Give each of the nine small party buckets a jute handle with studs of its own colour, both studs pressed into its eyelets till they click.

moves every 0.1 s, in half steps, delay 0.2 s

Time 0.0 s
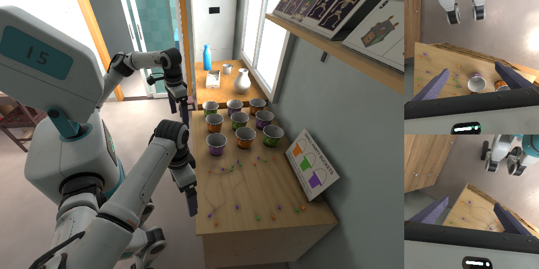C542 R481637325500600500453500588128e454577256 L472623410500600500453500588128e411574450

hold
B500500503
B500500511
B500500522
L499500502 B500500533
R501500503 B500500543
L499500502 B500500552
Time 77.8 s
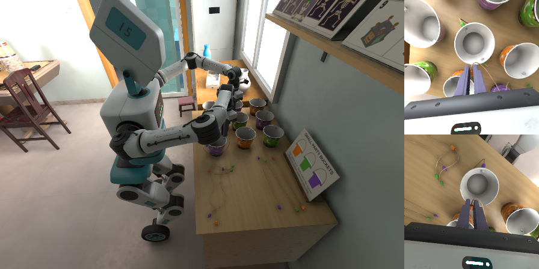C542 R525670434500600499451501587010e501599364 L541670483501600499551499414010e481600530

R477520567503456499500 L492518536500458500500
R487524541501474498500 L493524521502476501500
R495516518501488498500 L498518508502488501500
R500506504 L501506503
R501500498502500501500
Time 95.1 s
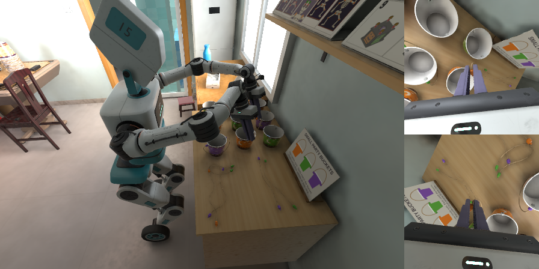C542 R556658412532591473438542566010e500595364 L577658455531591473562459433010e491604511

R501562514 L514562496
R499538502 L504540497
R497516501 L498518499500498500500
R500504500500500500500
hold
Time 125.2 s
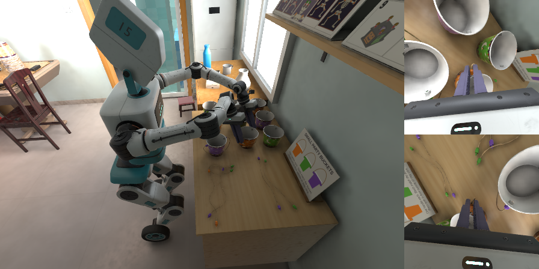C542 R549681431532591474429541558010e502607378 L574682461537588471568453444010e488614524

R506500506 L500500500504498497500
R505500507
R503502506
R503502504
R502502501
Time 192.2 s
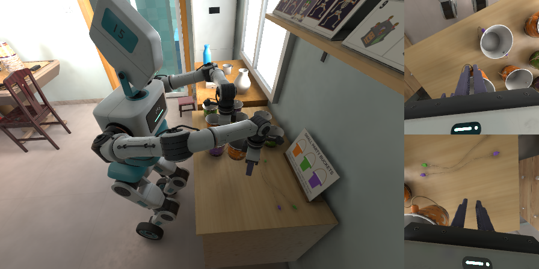C542 R547670372500600500469500405024e480594341 L524654410500600500517500599010e509599483

L560500619502466501500
L562500620503466499500
L562500620503466499500e476500569
L561500622501466498500
L562500620501466498500
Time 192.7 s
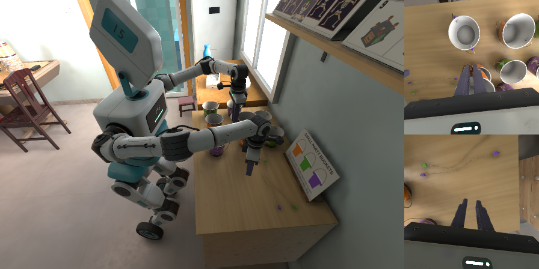C542 R547670372500600500469500405024e480594341 L541651444500600500484500599010e505600508

L562500620502466501500
L560500619502466501500
L560500619501466498500
L562502620501466498500
L561504618501466498500
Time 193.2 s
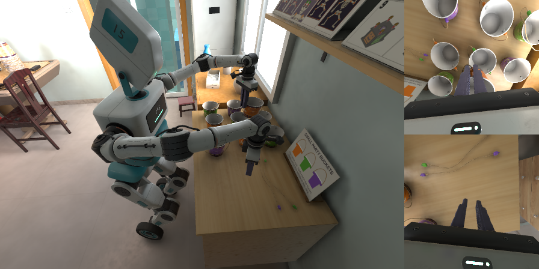C542 R548670372500600500469500405024e479594341 L558651478499600500453500588010e500602521

L556516606504470497500
L549530590504474497500
L535548565504482497500
L524566540503490499500
L514582517501496498500
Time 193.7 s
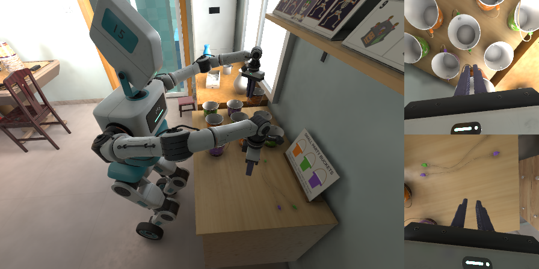C542 R547670372500600500469500405024e479594341 L573654508499600499428500570010e501604520

L505588503
L501576498
L501560498
L501540498
L501524498500498500514
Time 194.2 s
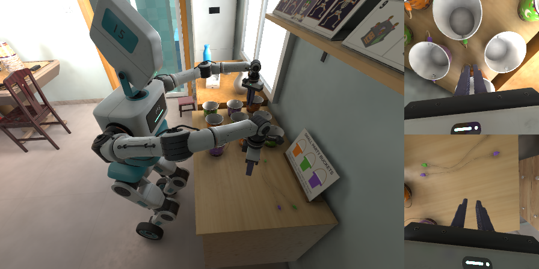C542 R548670372500600500469500405024e480594341 L576674514500600501425500566010e501613522

L498510499
hold
L500500500
hold
hold
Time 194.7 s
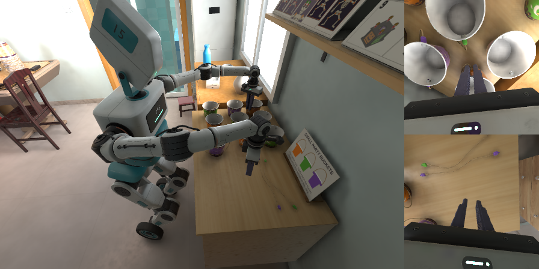C542 R548670372500600500469500405024e480594341 L576682514500600500425500566010e501616523

hold
hold
L499488497
L496474495
L498456499
L501446503
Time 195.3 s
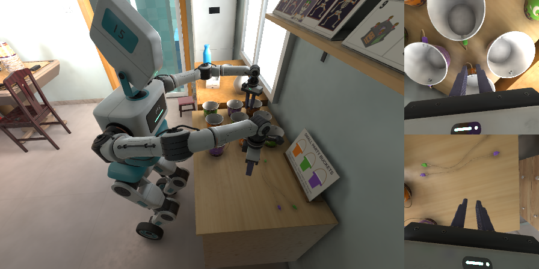C542 R548670372500600500469500405024e480594341 L576680513500600500425500566024e501616523

L502452501
L501470503
L501486503
hold
hold
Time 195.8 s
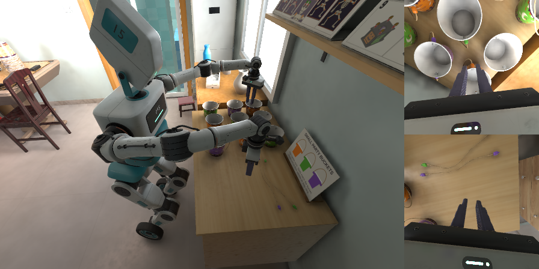C542 R547670372500600500469500405024e480594341 L576669514500600500425500566024e501611521

hold
B500500505
B500500518
B500500536
R500500504 L500500504 B500500550
L498500504 B500500558
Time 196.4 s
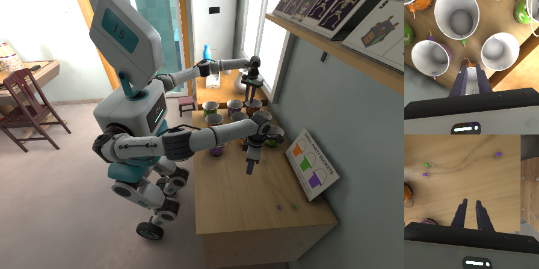C542 R548670374500600500470500405024e482594343 L575668516500600500424500565024e499610523

R501500503500498500500 L499500502 B500500558
R500500500 B500500551
R501500498500500500500 B500500537
B500500519
R499500497 L502500496
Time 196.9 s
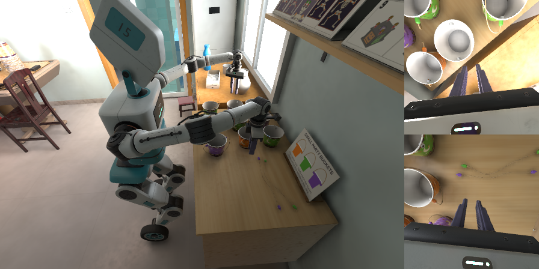C542 R556670406500600500492500400024e497594360 L551669550500600500412500547024e477610540

R500500496 L503500495
hold
hold
R500500500500502500500 L500500500
R504500500500510500500 L499500490501492498500
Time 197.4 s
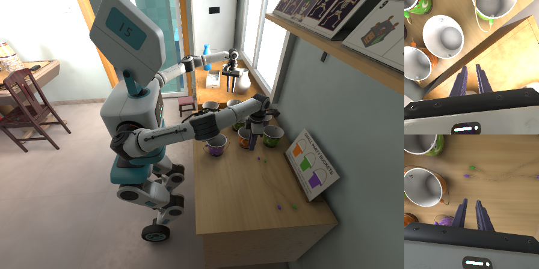C542 R557670410500600500495500400024e500594362 L548669554500600500410500544024e474610542

R510500503501524498503 L495500477502484496503
R516500504504546497500 L489500458501470494500
R525500504504566497504 L485500440500454491506
R533504507506584497500 L480498419500438488500
R535512510508596498500 L476500405498430487507
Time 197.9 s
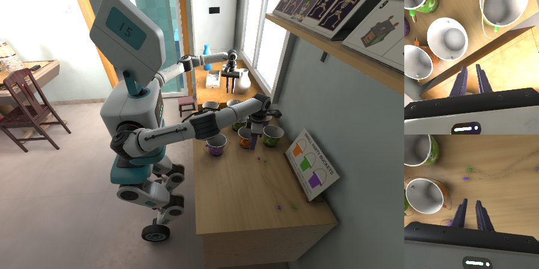C542 R559670410501600501475501403024e500594363 L546669548503600502405502531024e470611546

R538532509510602499500 L478502411496436486500
R538556509510600499504 L482508429495448488500
R535578507510590499500 L487516452495464493500
R530586507509576500500 L492518468496478498500
R521568503506554501500 L497512485498488499500
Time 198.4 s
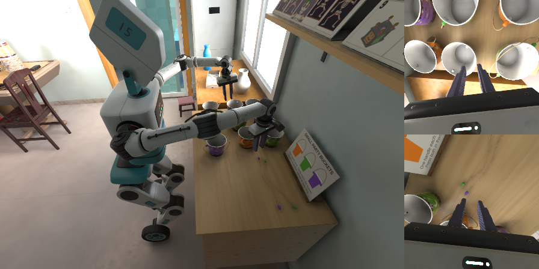C542 R568675412505600506413507452032e502601370 L541669528513599505403513479031e463612551

R512542502503532499500
R506518501501514498500
hold
hold
hold
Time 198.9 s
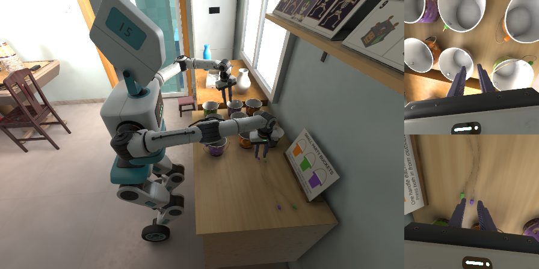C542 R574693414508599508400508505032e503611374 L540672522514599506408516464031e463613551

hold
hold
R500506500500500500497 L500508500
R500514500500500500491 L503518499
R500524500 L504530497
R500532500500500500490 L505538496
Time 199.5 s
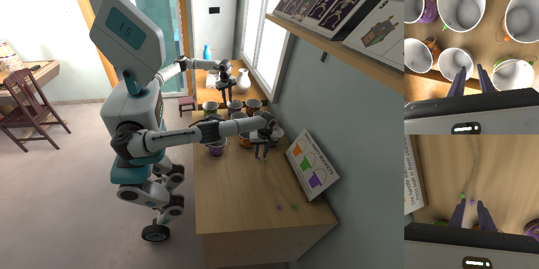C542 R574693414508599508400508504032e503611374 L540672522514599506408515465031e463613551

R500530500 L504536497
R500522500 L503528499
L500516500
R500504500500500500478 L500504500500500500469
L500500500
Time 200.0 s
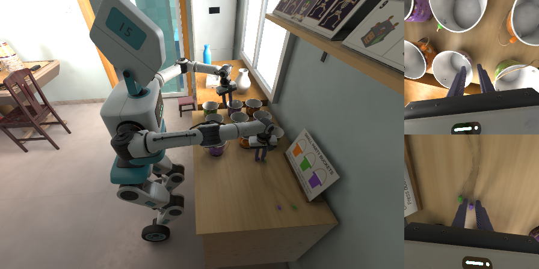C542 R574700414508599508400508504022e504615375 L541681521514599506408515465031e464616551

hold
hold
hold
hold
R500498500
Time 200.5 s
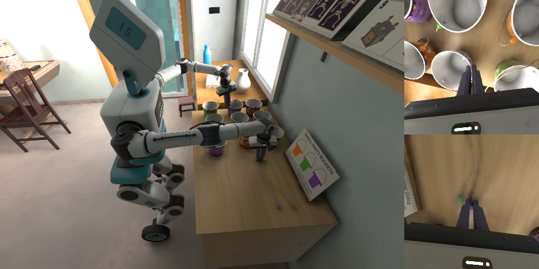C542 R574701414508599508400508504010e504616375 L541682521514599506408515465004e464616551

R500488496501496498500
R501472485499490497500
R503444456495474493500
R504418425493456487500
R505394391489434483500
R505382366484418480500
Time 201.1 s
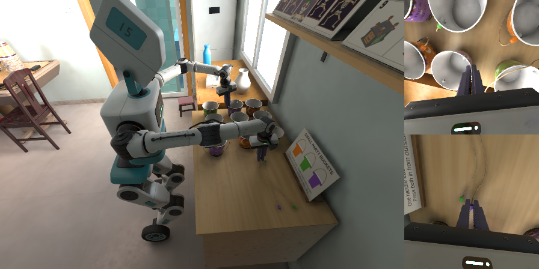C542 R574694409511599507401511494010e503609369 L541682521514599506408515465004e464616551

R504378354478412477500
R506378351476410478500
R507376353470414479500
R508378361470420479500
R506378389473434483500
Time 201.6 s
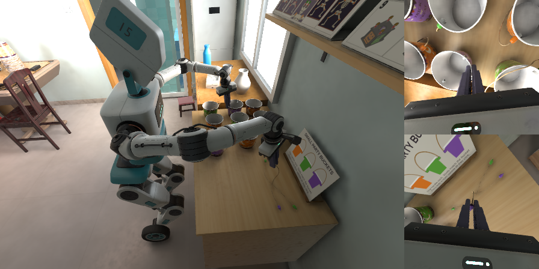C542 R576662373527596506437522425010e491590336 L541682521514599506408515465004e464616551

R504378418479452489500
R503378454485472494500
R501380482492488498500
R497382501496494500500
R490390510497494501500
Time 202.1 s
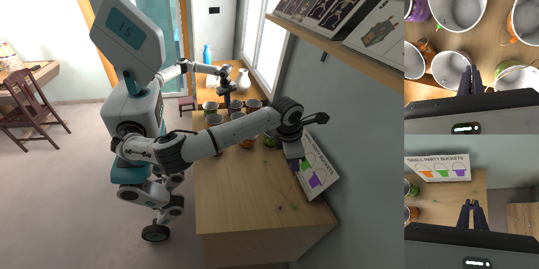C542 R577627346538592504489509401010e481583326 L541682521514599506408515465004e464616551

R472414526494486503500
R451438544487476507500 L500496500
R433464561484464509500 L500484500
R417486573484456512500e466472486 L501466498
R411498577485452515500 L499436493500504500500e502472496
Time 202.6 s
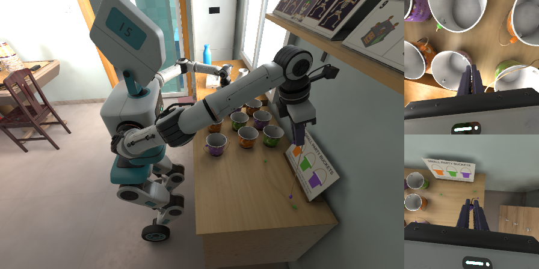C542 R571601351536593503502502400010e481573338 L541682521514599506408515465004e464616551

R408502577485450515500 L498408483500508500500e504462493
R409502580488450514500 L495386459499518502500e514454483
R410502578490450515500 L495380429499532502500
R410504578490450515500 L492398398502546501500
R410504581491448516500 L488426375502556501500
